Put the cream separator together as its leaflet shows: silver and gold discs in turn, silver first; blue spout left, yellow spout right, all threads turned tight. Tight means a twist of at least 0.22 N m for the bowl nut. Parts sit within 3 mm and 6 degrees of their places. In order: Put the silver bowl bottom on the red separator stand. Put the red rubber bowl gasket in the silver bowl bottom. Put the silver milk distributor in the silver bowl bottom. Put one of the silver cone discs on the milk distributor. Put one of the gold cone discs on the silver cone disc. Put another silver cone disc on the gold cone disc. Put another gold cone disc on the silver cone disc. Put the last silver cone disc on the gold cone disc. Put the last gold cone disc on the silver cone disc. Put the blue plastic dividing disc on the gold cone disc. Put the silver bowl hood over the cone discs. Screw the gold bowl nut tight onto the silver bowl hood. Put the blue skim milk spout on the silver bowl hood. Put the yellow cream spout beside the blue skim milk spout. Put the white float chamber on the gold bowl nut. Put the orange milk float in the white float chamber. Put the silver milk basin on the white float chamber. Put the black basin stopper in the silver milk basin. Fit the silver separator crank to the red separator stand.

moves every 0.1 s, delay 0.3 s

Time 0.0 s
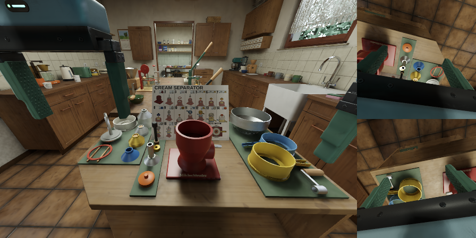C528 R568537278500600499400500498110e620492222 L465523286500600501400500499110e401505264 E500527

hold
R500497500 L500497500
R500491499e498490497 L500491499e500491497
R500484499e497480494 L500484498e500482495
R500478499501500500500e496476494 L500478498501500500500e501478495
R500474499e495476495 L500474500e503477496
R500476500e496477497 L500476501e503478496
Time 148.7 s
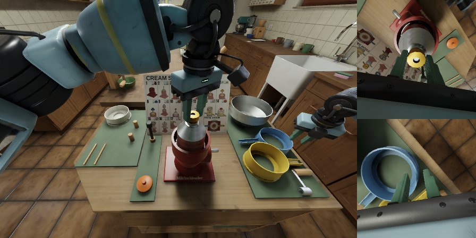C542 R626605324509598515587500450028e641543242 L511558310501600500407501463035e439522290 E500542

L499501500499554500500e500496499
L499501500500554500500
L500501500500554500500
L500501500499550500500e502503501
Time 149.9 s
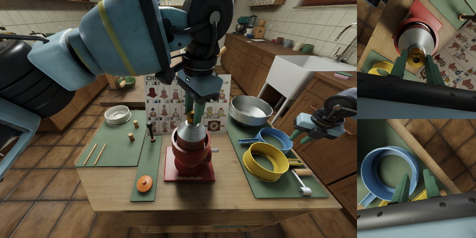C542 R626605324509598515587500450028e641543242 L510558310500600500458500591039e439524291 E500542

L501499499500496500500
L501499499500478500500
L500500500500458500500e499486496
L500500501500450500500
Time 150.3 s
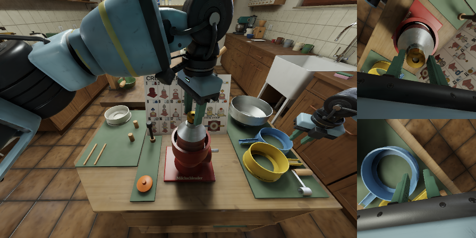C542 R626605324509598515587500450028e641543242 L511559310500600500456500590044e439524290 E500542

L499500500501449500500e498485495
L499500500501448501500
L500499500500448500500
L501500500500449500500
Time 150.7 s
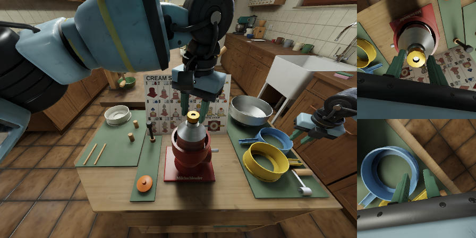C542 R626605324509598515587500450028e641543242 L511559310500600500409500540044e438518289 E500542

L500500500501449500500
L500500500501448500500
L500500500501448500500e500488495
L499500500500449500500
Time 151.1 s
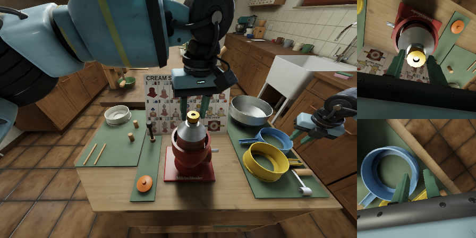C542 R626605324509598515587500450028e641543242 L511558310500600500407500464044e438514287 E500542

L500499500500449500500
L500500500500448500500
L500500500501448500500
L499500500501449501500
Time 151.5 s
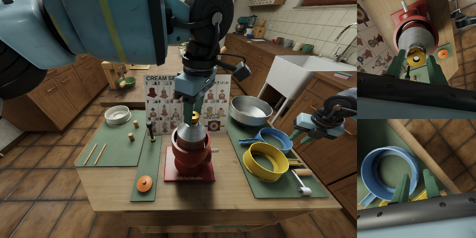C542 R626605324509598515587500450028e641543242 L511559310500600500460500408044e438510285 E500542

L500500500500449500500
L500500500500448500500
L500500501501448501500
L500500500501449501500
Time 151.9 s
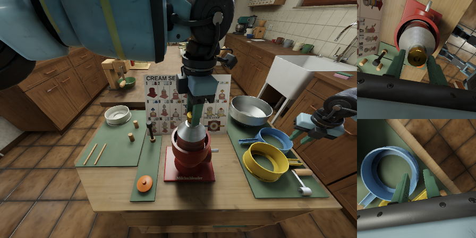C542 R626605324509598515587500450028e641543242 L511559310500600500536500407044e439506283 E500542

L500500500501449500500e504486491
L500500500501449500500
L500499500500449500500
L500500500500448500500
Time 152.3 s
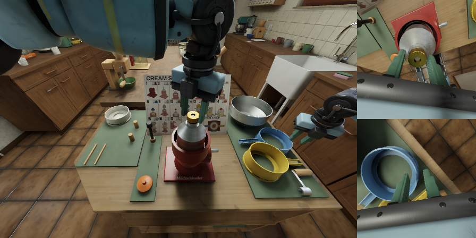C542 R626605324509598515587500450028e641543242 L511559310500600500592500460044e440501280 E500542

L500500500501448500500e507485488
L500500500501450500500
L500499500500451500500e505492493
L500500500500451500500e502499499
